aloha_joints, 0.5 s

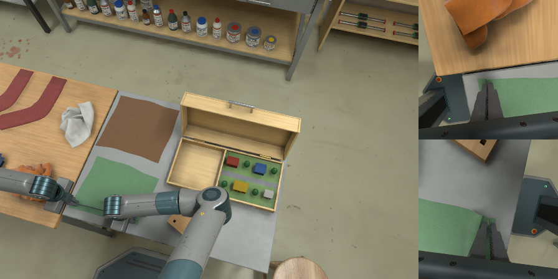R joints 62 14 -108 114 -125 80 17, 371 11 14, 0 0 -100, -100 0 0, 8. L joints 63 54 -111 126 -131 67 -7, 374 273 13, 0 0 -100, 100 -1 0, 2. Torso joints 840. Base. Camera 268 -339 1265, 39 10 -92, 25 -97 0
[1.107, 0.951, -1.942, 2.201, -2.285, 1.174, -0.123, 0.02, 1.084, 0.243, -1.884, 1.982, -2.189, 1.401, 0.298, 0.06, 0.840, 0.000, 0.000, 0.000]

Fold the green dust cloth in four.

[1.143, 0.964, -1.925, 2.243, -2.242, 1.217, -0.117, 0.02, 1.117, 0.249, -1.860, 2.021, -2.150, 1.430, 0.308, 0.04, 0.839, 0.000, 0.000, 0.000]
